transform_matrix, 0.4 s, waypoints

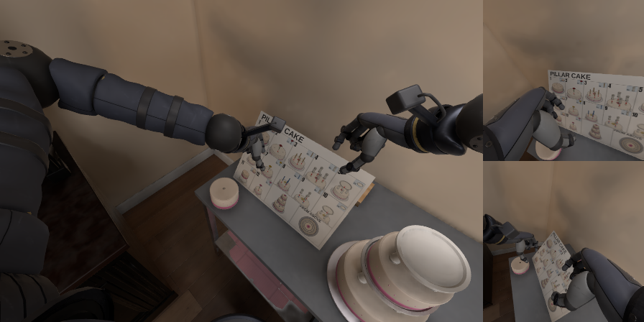R 465 -98 418, -7 36 -93, 98 22 1, 30, tips 15 15 124, 15 78 125, 6 44 74, -10 40 66, -21 39 59. L 538 71 289, 6 -36 -93, -98 -17 0, 33, tips 15 -13 124, 15 -79 125, 6 -43 75, -10 -41 66, -21 -39 60. Base. Head 15 49. Camera 125 20 745, 64 17 -75, 26 -97 0
right matrix: -0.209 0.975 -0.074 0.465 0.905 0.221 0.362 -0.098 0.370 0.008 -0.929 0.418; gripper: 0.030; thumb: 0.015 0.015 0.124; index: 0.015 0.078 0.125; middle: 0.006 0.044 0.074; ring: -0.010 0.040 0.066; little: -0.021 0.039 0.059
left matrix: 0.161 -0.985 0.064 0.538 -0.917 -0.173 -0.359 0.071 0.365 -0.001 -0.931 0.289; gripper: 0.033; thumb: 0.015 -0.013 0.124; index: 0.015 -0.079 0.125; middle: 0.006 -0.043 0.075; ring: -0.010 -0.041 0.066; little: -0.021 -0.039 0.060
base: 0.000 0.000 0.000
head: 0.262 0.853

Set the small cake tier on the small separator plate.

right matrix: -0.140 0.989 -0.052 0.422 0.916 0.149 0.373 -0.059 0.376 0.004 -0.927 0.496; gripper: 0.029; thumb: 0.015 0.016 0.124; ring: -0.010 0.041 0.066; little: -0.021 0.038 0.059
left matrix: 0.046 -0.999 0.021 0.579 -0.924 -0.051 -0.379 0.152 0.379 -0.002 -0.925 0.314; gripper: 0.029; thumb: 0.015 -0.017 0.124; index: 0.015 -0.077 0.125; middle: 0.006 -0.043 0.074; ring: -0.010 -0.040 0.065; little: -0.021 -0.040 0.059
